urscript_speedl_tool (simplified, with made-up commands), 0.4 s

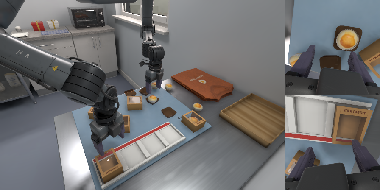R -108 440 306, 0 100 0, -64 0 -77, 84. L 70 454 681, 0 100 -1, -74 0 -67, 74. Base. Camera 532, 1 59 80, 100 -1 0

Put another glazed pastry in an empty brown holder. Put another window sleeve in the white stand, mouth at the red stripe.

right: speedl(in_tool([-0.141, -0.223, -0.004, 0.01, 0.00, -1.44]), a=5)
right: rq_move(28)
left: speedl(in_tool([-0.134, -0.168, -0.007, 0.00, 0.00, 0.34]), a=5)
left: rq_move(53)
set_base([0.000, 0.000, 0.000])
